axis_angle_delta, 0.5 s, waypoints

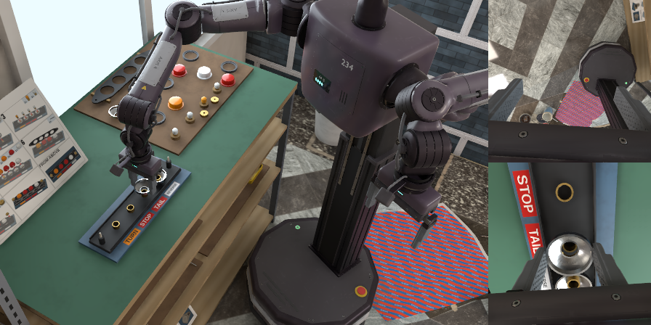R 569 -245 62, 0 0 -100, 41 -91 0, 53. L 340 383 409, 0 0 -100, 0 -100 0, 110. Base. Camera 990 677 1247, -44 -51 -74, -79 61 5

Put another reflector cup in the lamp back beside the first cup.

right position: -0.1 0.0 -0.9; gripper: 4.8
left position: 0.0 0.0 0.0; rotation: 0.42 -0.91 0.04 0.1
base: 0.0 0.0 0.0
